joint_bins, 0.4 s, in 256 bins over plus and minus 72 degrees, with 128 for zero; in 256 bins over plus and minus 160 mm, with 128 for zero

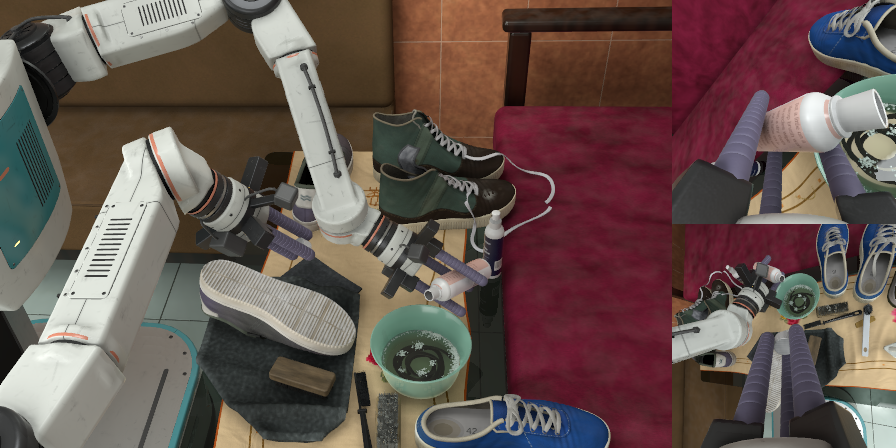R joints 92 48 99 134 -89 -93 -103, 541 -45 331, 58 27 -77, 58 -80 15, 22. L joints 102 25 45 97 -5 48 83, 780 65 132, 84 -23 -49, -43 -82 -37, 53. Torso joints 445. Camera 736 -828 1090, -13 73 -67, 99 11 -7

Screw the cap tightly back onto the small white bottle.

128 128 128 128 128 128 128 30 129 125 125 126 128 127 124 99 128
